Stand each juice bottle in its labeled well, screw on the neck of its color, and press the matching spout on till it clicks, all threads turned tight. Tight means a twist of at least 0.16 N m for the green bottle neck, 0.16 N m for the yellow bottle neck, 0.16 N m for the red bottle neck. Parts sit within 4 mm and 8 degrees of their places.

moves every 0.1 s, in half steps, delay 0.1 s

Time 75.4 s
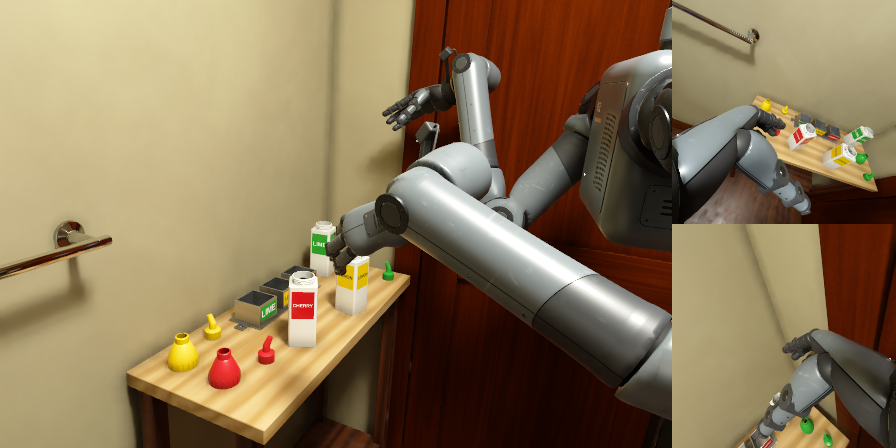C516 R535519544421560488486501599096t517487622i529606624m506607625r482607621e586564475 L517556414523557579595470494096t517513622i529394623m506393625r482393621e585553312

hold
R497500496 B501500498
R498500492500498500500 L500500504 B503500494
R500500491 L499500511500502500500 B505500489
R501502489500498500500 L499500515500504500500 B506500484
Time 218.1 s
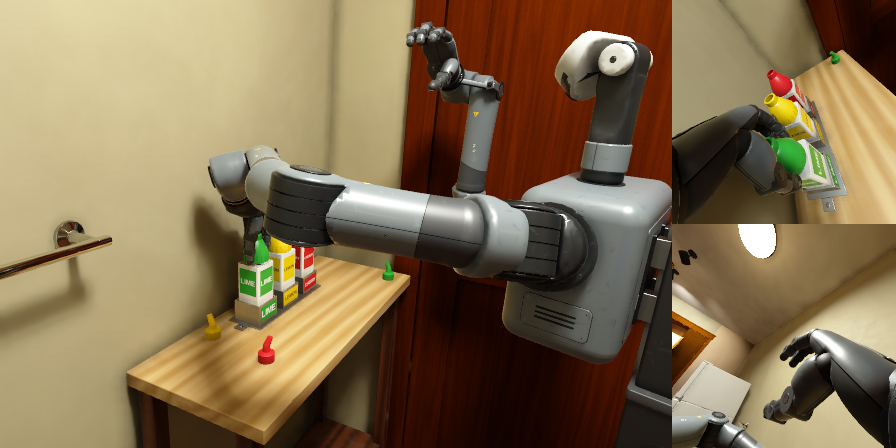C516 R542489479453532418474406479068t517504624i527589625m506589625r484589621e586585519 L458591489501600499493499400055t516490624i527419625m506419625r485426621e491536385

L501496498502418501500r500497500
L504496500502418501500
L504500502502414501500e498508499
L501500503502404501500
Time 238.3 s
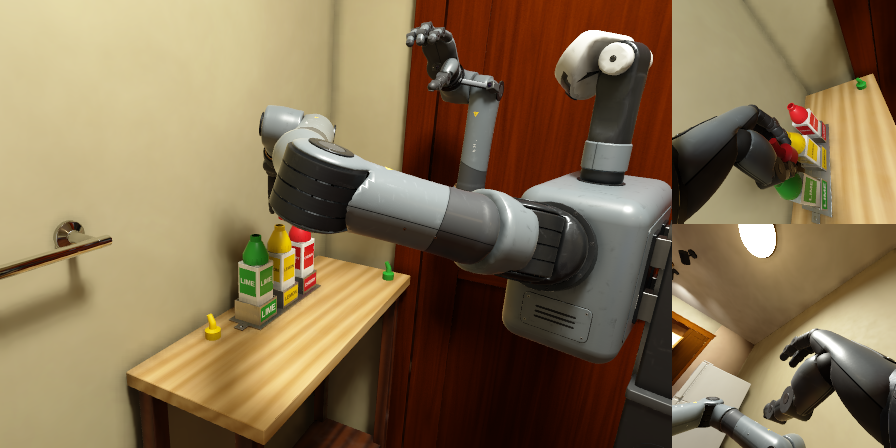C516 R542489479453532418473406479068t517504624i527589625m506589625r484589621e586585519 L475567491498600506513506401024t517472623i525432624m506431625r486437621e495528374

L510502603504488502500m500513495
L510502603504488502500
L509504601504490502500
L507510595504490502500
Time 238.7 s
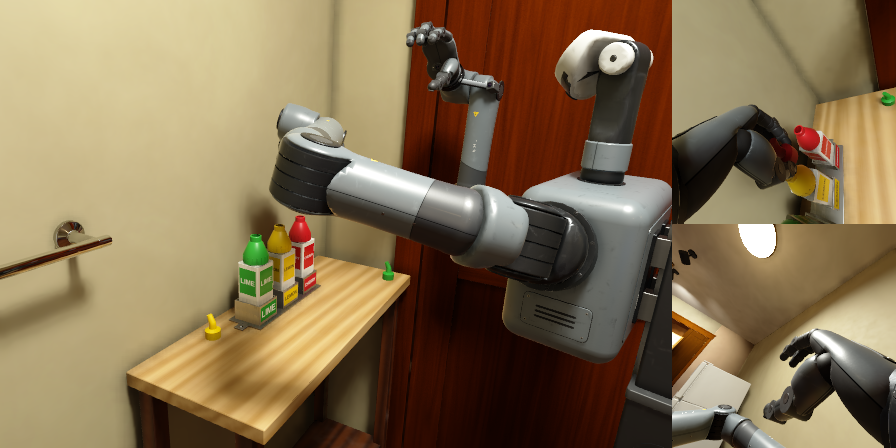C516 R542489479453532418474406479068t517504624i527589625m506589625r484589621e586585519 L477567513497600508522508403024t517472623i525432624m506431625r486437621e492529394

L506520581504490502500
L505528562504492502500
L501534535e504510530
L500536512502498501500
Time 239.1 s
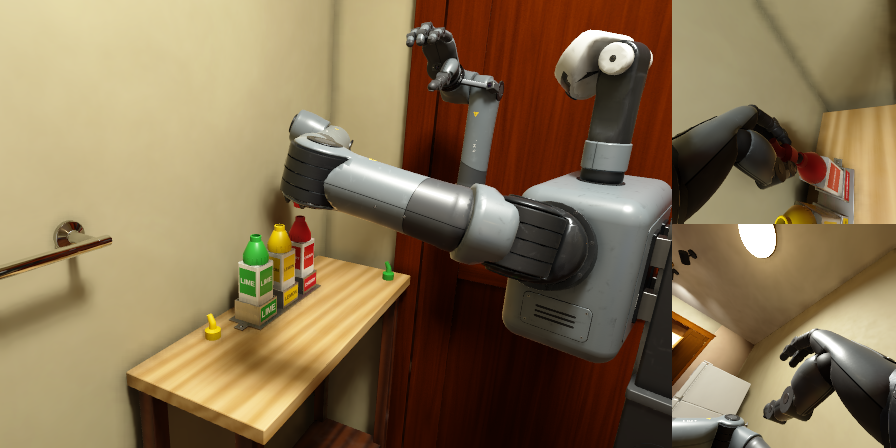C516 R543489479453532418474406479068t517504624i527589625m506589625r484589621e586585519 L479571530496600509528510404024t517472623i525432624m506431625r486437621e493531411

L500522500
L500510500
L500504500
hold
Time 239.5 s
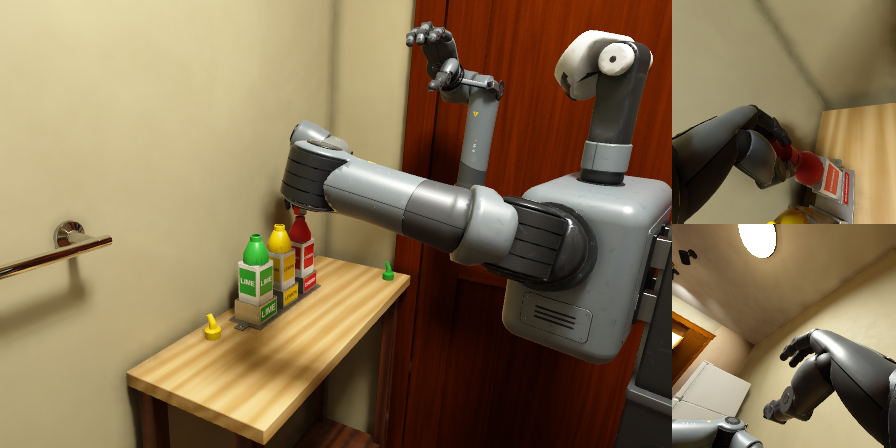C516 R542489479453532418474406479068t517504624i527589625m506589625r484589621e586585519 L479575530496599509528510405024t517472623i525432624m506431625r486437621e493533413

hold
hold
L501502498504500505500
L502504496508500507500
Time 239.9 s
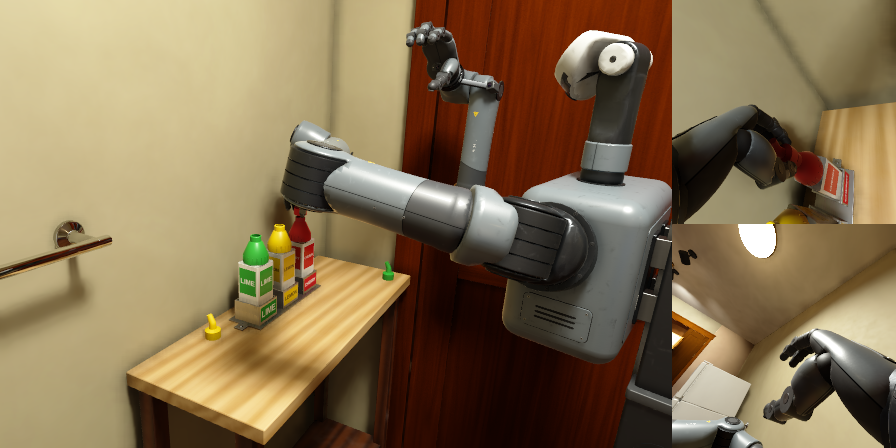C516 R542489479453532418474406479068t517504624i527589625m506589625r484589621e586585519 L479576530495599510528511405024t517472623i525432624m506431625r486437621e493533412

L504506497
L501508498
L500508500498500499500
L499508502496500498500
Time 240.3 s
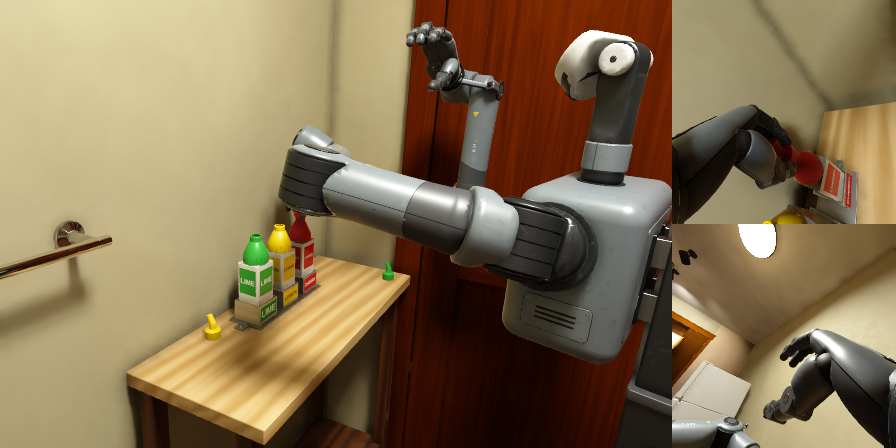C516 R542489479453532418474406479068t517504624i527589625m506589625r484589621e586585519 L479577530493599513528514405024t517472623i525432624m506431625r486437621e493534410

L497508505489500494500
L497508505484500491500
L500508504488500493500
hold
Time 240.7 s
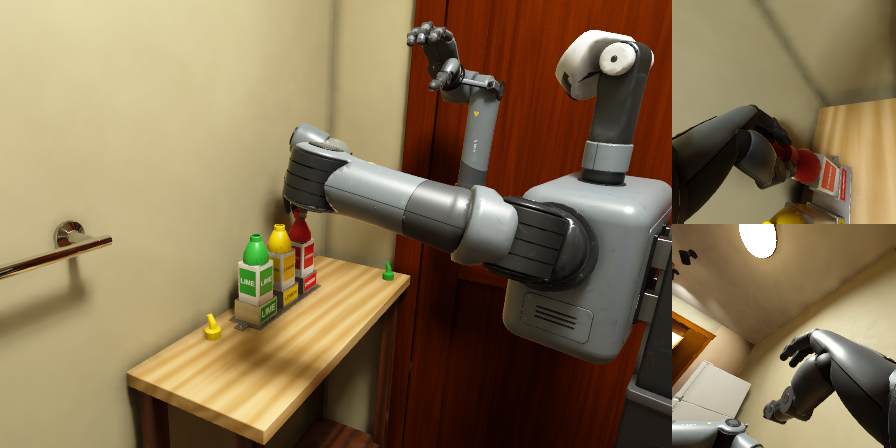C516 R543489478453532418474406479068t517504624i527589625m506589625r484589621e586585519 L479578531497600505528506404024t517472623i525432624m506431624r486437621e494534414

hold
hold
L500500500
L500494500500500500500
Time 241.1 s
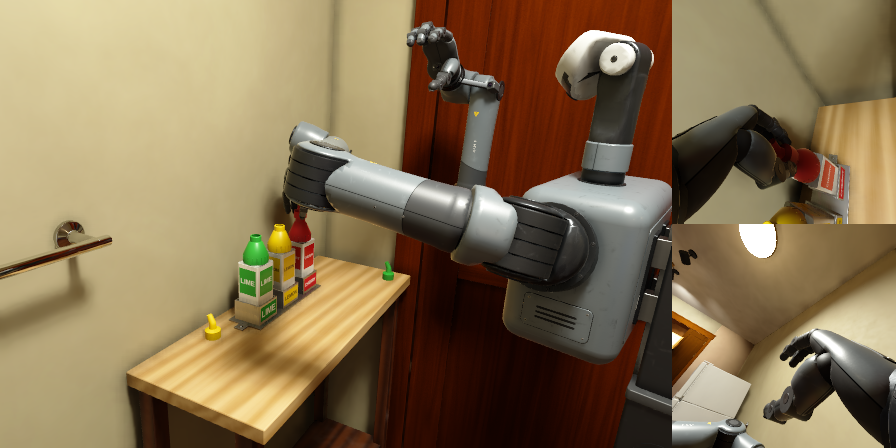C516 R543489478453532418474406479068t517504624i527589625m506589625r484589621e586585519 L479578531498600504528505404024t517472623i525432624m506431624r486437621e494533416

L501490498509500505500
L503490495517500511500
L504494493513500509500
hold
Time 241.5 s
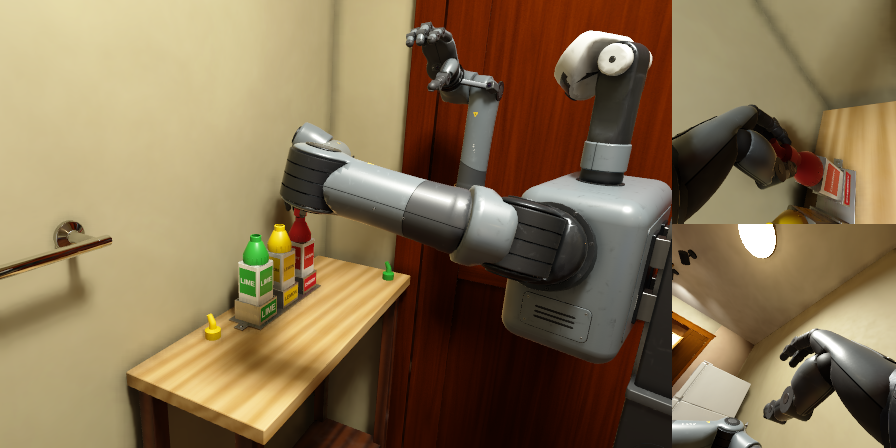C516 R542489479453532418474406479068t517504624i527589625m506589625r484589621e586585519 L479576530493599511528513405024t517472623i525432624m506431624r486437621e493534412

hold
hold
hold
hold
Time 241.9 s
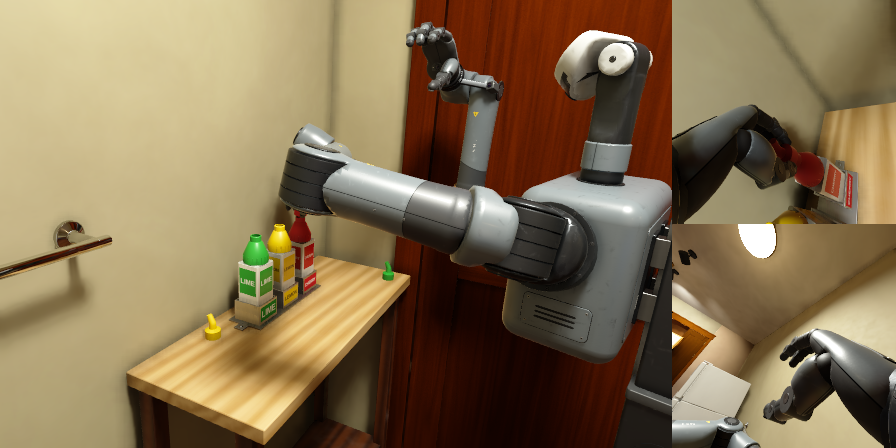C516 R542489479453532418474406479068t517504624i527589625m506589625r484589621e586585519 L479576531492599512528514405024t517472623i525432624m506431624r486437621e493534411

L501500498
L500504500499500497500
L501506503
L499506502e501496503
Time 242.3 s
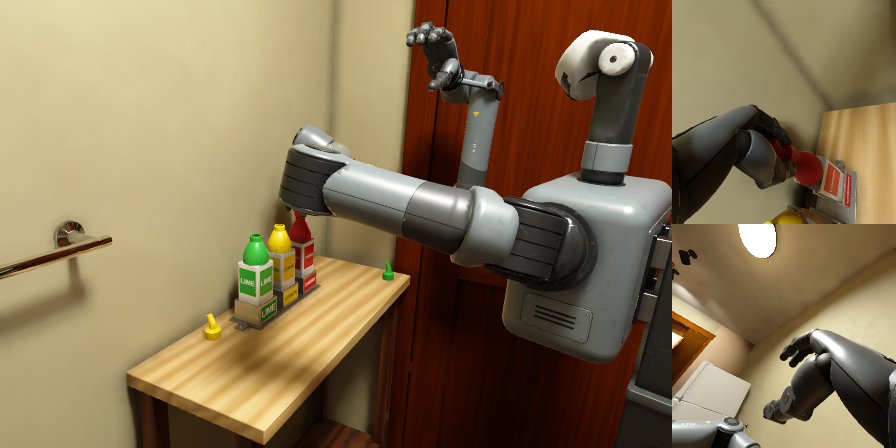C516 R542489479453532418474406479068t517504624i527589625m506589625r484589621e586585519 L479577530493599512528513405024t517472623i525432624m506431624r486437621e493534411

L500506500498500499500
L500506500496500498500
L498508504489500494500
L497510505485500490500
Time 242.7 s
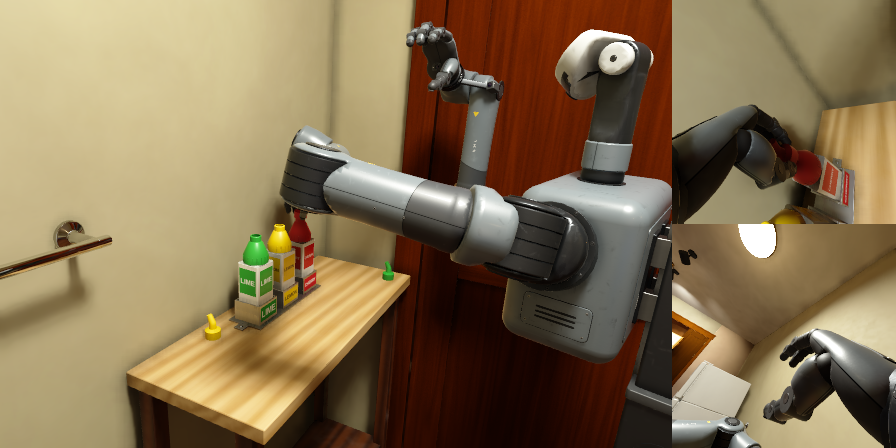C516 R542489479453532418474406479068t517504624i527589625m506589625r484589621e586585519 L479578530495599510528511405024t517472623i525432624m506431624r486437621e493534412

L497510505488500493500
L499510502495500497500
hold
hold
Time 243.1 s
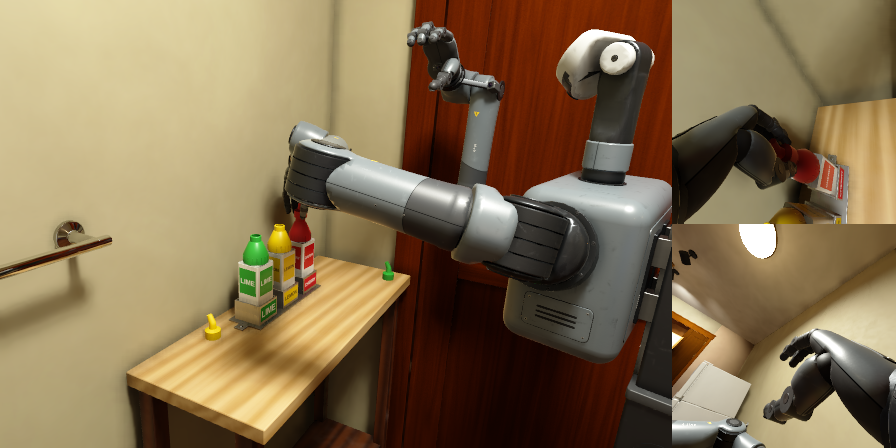C516 R543489479453532418474406479068t517504624i527589625m506589625r484589621e586585519 L479578531499600504528504404024t517472623i525432624m506431624r486437621e494533416

hold
L499502502
L500494500500500500500
L501492498508500507500
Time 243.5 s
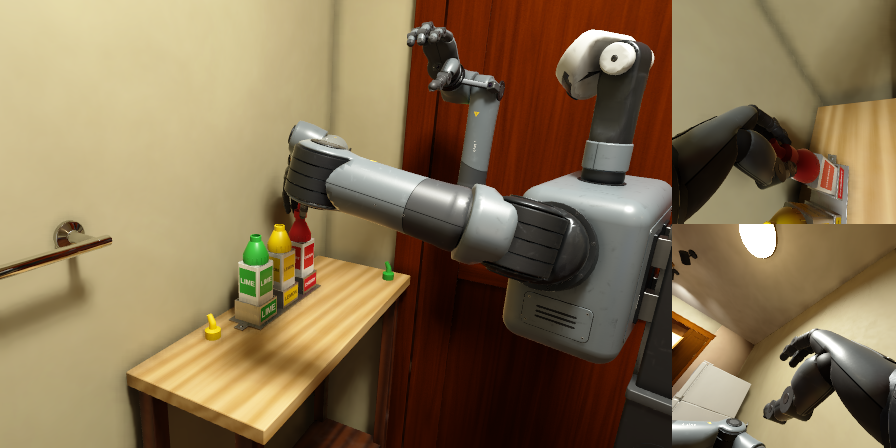C516 R543489479453532418474406479068t517504624i527589625m506589625r484589621e586585519 L479578531499600504528504404024t517472623i525432624m506431624r486437621e494533416

L503490495517500511500
L504494493513500509500
L502498496505500503500
hold
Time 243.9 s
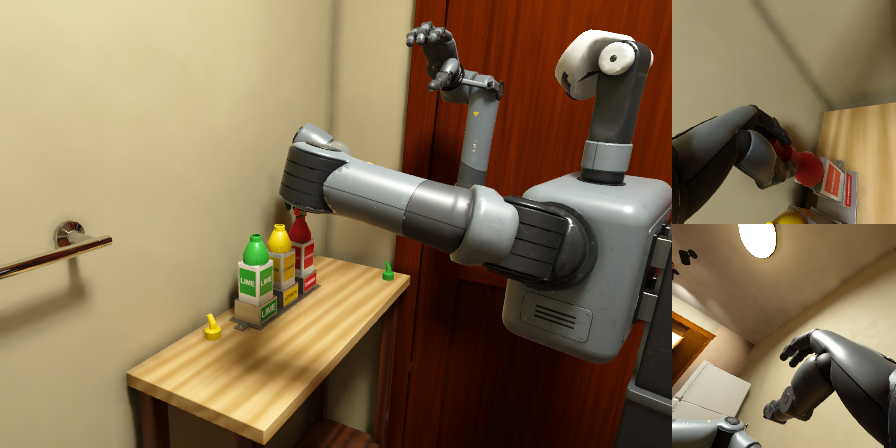C516 R543489478453532418474406479068t517504624i527589625m506589625r484589621e586585519 L479576530493599512528514405024t517472623i525432624m506431624r486437621e493533411

hold
hold
hold
L501500498
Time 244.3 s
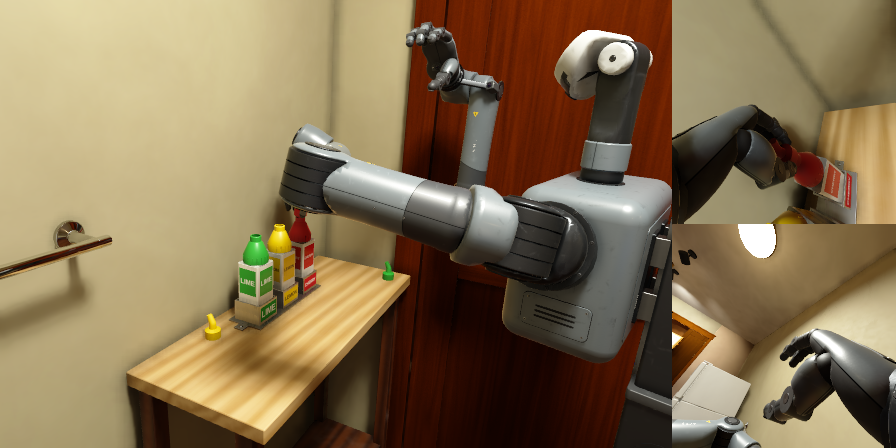C516 R542489479453532418474406479068t517504624i527589625m506589625r484589621e586585519 L479576531493599512528513405024t517472623i525432624m506431624r486437621e493533411

L502502501498500499500
L501506503
L501506503
L500506500498500499500
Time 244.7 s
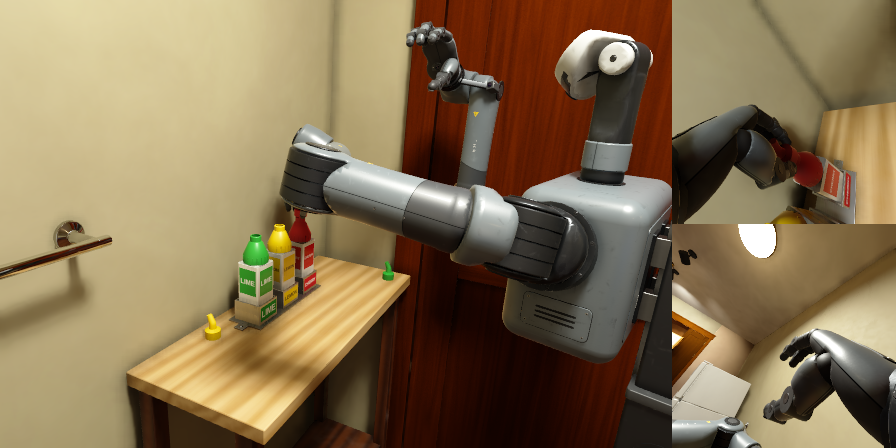C516 R542489479453532418474406479068t517504624i527589625m506589625r484589621e586585519 L479577531494599511528513405024t517472623i525432624m506431624r486437621e493534412

L500506500497500496500
L498508504490500492500
L495508504484500491500
L498504504488500493500e509490521
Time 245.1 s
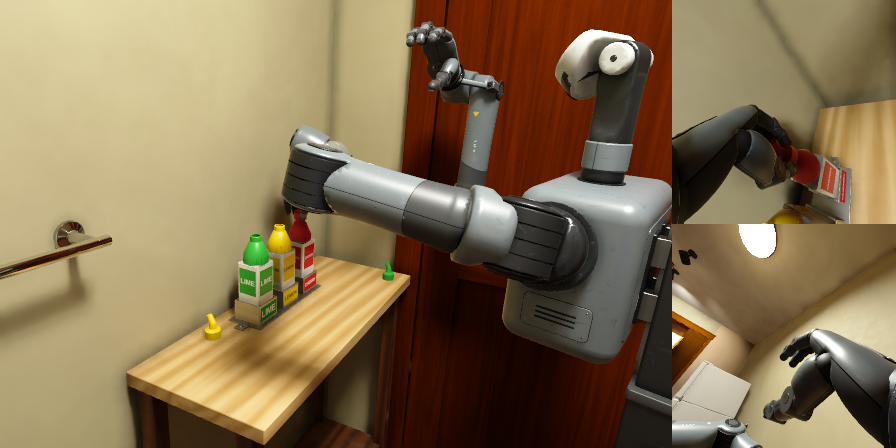C516 R542489479453532418474406479068t517504624i527589625m506589625r484589621e586585519 L479579531498600504529505404024t517472623i525432624m506431624r486437621e494534416

hold
hold
hold
L500506500t507463484i498525491m500514495
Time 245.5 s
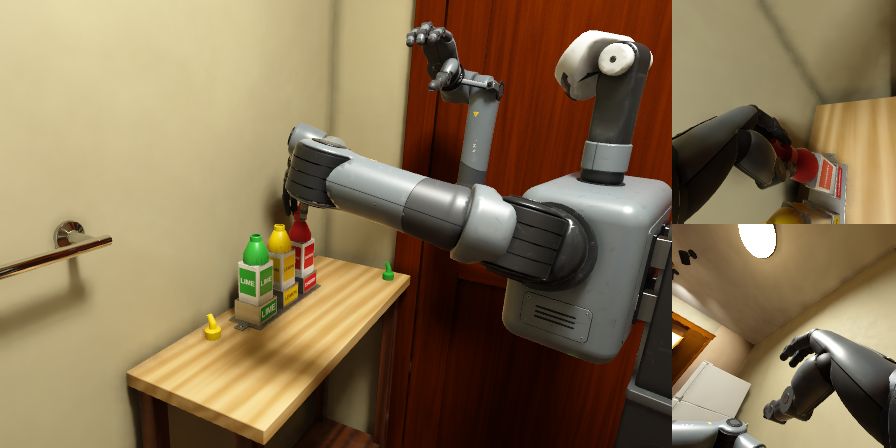C516 R542489479453532418474406479068t517504624i527589625m506589625r484589621e586585519 L479579531500600502529502404024t517472623i525432624m506431624r486437621e495533417

L501514503t507460481i498526490m500515494
L502518501t507460480i498527489
L501518498m500516494
L499526497
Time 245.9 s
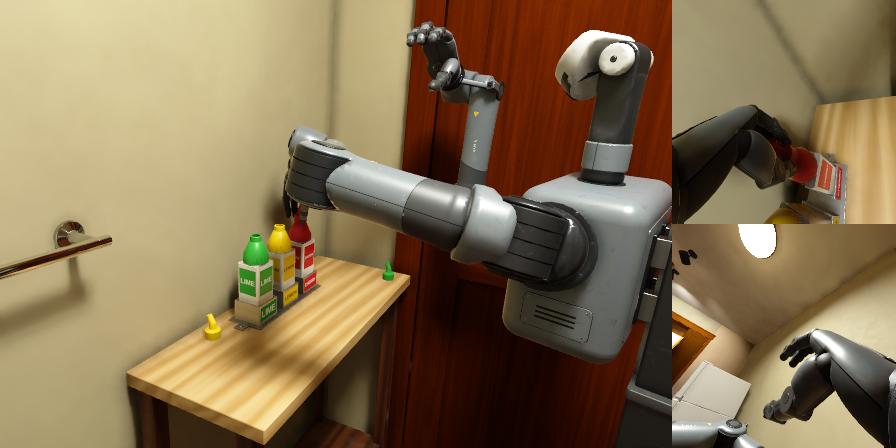C516 R543489479453532418474406479068t517504624i527589625m506589625r484589621e586585519 L479581531499600503529503404023t516471623i525432624m506431624r486437621e495533417

L500532500
L500536500
L500542500t506459479i498526490m500514495
L499542502
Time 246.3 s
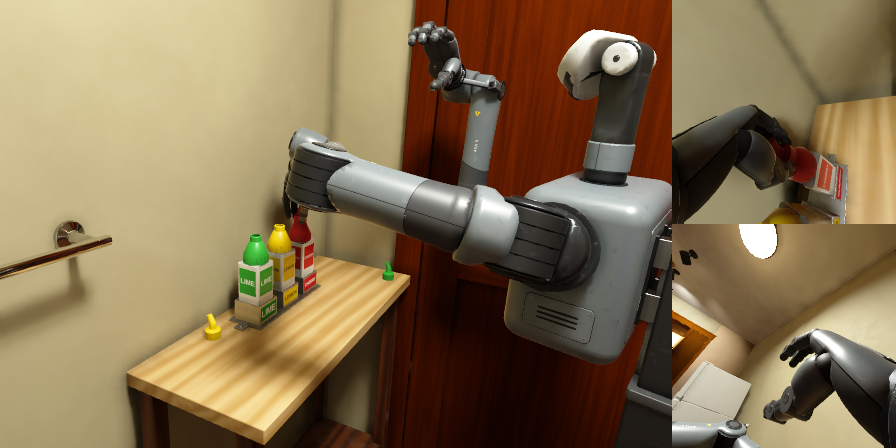C516 R543489478453532418474406479068t517504624i527589625m506589625r484589621e586585519 L479581531498600504529505404023t515471622i525433624m506431624r486437621e494534417

L499544502
hold
R492502510
hold
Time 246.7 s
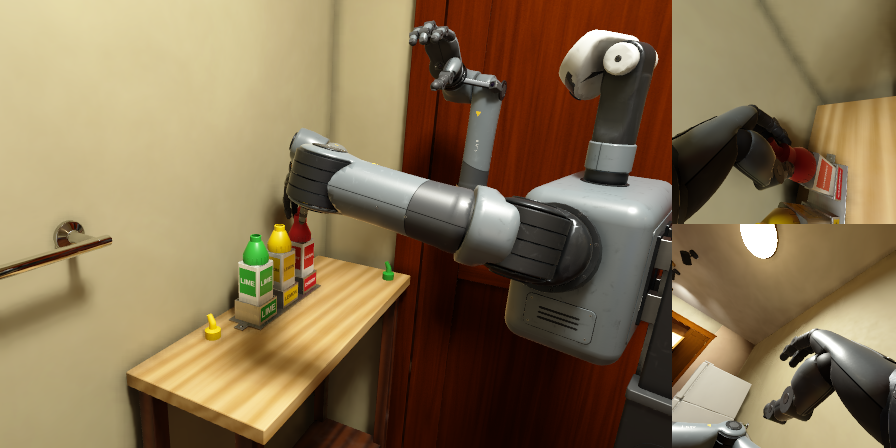C516 R544489478453532418474406479068t517504624i527589625m506589625r484589621e586585519 L479581531498600505529505404023t513471622i525433624m506430624r486437621e494535417

hold
L496530503t509461481i498525491
L496514503t509462482i498524491
L496502503t509463483i498523492m500514495
